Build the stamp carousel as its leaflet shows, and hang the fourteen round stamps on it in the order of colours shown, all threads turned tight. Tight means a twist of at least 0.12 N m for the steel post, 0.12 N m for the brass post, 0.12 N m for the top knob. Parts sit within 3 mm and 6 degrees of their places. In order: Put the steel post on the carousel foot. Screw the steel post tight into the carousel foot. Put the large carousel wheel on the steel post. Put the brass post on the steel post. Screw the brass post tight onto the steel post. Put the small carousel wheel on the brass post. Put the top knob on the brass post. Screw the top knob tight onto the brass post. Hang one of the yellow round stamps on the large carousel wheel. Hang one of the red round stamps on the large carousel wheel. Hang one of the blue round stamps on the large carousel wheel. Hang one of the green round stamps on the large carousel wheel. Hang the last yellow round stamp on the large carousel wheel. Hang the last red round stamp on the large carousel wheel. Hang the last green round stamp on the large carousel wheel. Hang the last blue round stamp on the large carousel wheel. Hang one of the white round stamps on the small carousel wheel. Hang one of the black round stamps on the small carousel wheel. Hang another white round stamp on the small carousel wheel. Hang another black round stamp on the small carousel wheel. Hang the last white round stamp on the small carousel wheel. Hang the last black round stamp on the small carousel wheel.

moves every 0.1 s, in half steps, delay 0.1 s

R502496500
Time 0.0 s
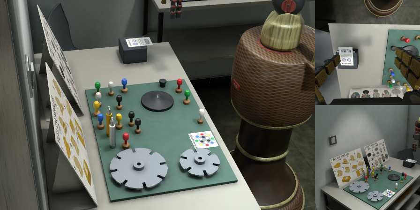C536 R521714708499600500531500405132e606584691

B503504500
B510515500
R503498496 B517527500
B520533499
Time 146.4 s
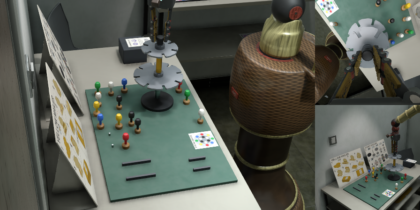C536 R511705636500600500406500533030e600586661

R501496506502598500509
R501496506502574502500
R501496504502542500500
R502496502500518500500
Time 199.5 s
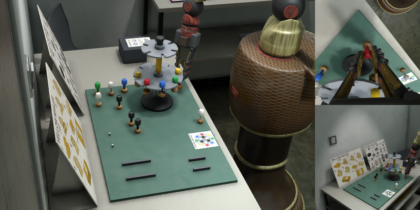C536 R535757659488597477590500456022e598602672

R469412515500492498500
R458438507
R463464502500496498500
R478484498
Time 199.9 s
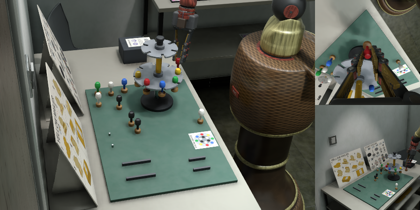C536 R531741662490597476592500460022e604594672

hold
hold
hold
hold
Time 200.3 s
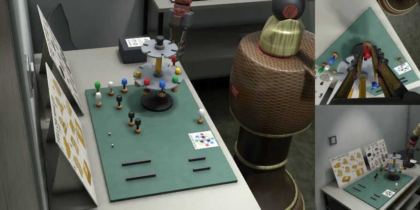C536 R528739661490597476592500461022e604594672

R493498493
R489498484
R484498475
R484500473500502502500
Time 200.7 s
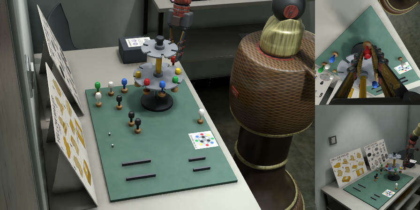C536 R526739660490597476592500461022e602594672

R486502473
R488504478500500502512
hold
R498500498
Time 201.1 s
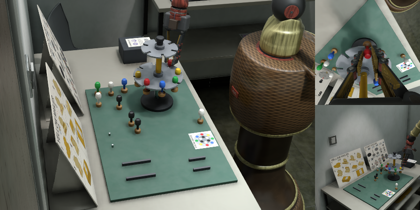C536 R523740655490597477592500460022e600595670

hold
hold
R502498500
hold
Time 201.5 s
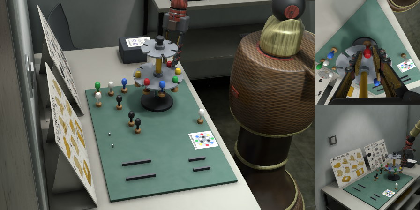C536 R523740654489597477592501461032e599595670

hold
hold
hold
R508494515
R513492531
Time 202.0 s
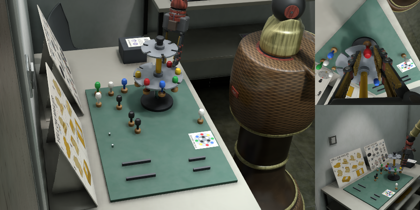C536 R523740654489597477592501461034e599595670

R522490552
R521490566
R505496580500496500500
R478504581500490498500
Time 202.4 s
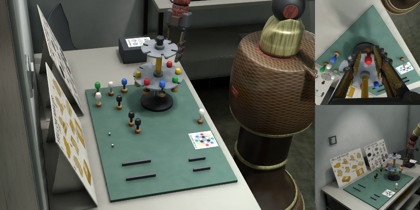C536 R526739663489597476592501461034e603594673

R444512568500486498500
R415518546500484498500
R399518521502484500500
R392516500502484502500
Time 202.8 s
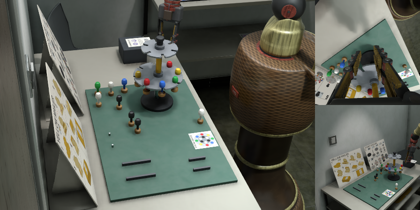C536 R516741676492596475595499469034e592599679

R394514478502484502500
R399514463500484502500
R400514453500484502500
R403514447500484502500
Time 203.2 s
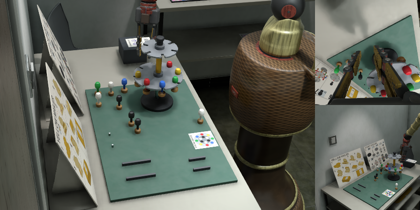C536 R495745674496597475598499480034e574608679

R404514441500484502500
R405514439499484504500
R407514440499484504500
R407514440499484504500
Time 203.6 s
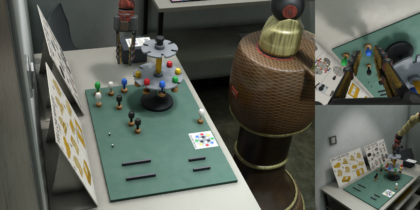C536 R475749663499597474600499491034e559618675

R409514440500486502500
R414514445500486502500
R434508458500490502500
R458504471499492504500
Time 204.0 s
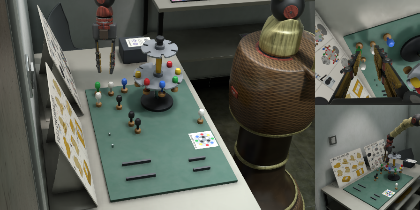C536 R457752652502597474600499502034e546631670

R482498485
hold
hold
hold
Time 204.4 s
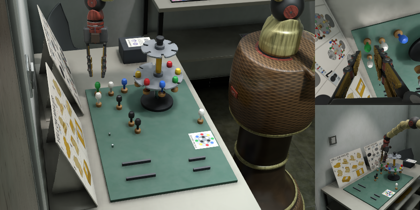C536 R451753648501597474600500505034e542635668

hold
hold
R502506500
R502516498
